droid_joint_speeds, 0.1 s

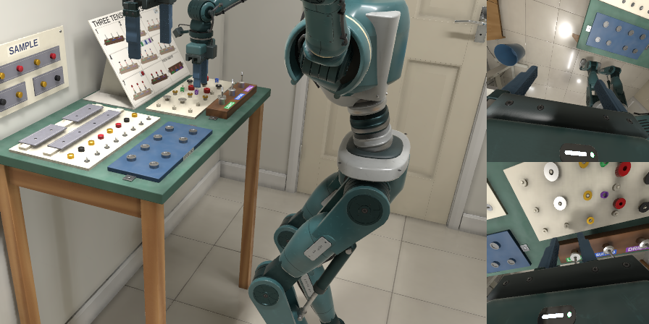R joints 107 26 -113 96 -76 73 -114, 466 -92 947, 0 0 -100, -2 -100 0, 36. L joints 10 130 1 94 130 -98 4, 333 464 1205, 0 0 -100, 0 -100 0, 110. Torso joints 386. Base. Camera -126 1332 1466, 26 -85 -45, -95 -32 5

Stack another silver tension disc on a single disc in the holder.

[-0.33, -0.28, 0.01, -0.81, -0.02, -0.01, -0.47, 0.67, -0.01, 0.00, 0.01, -0.01, 0.00, 0.00, 0.00, 0.00, 0.000, 0.000, 0.000, 0.00]
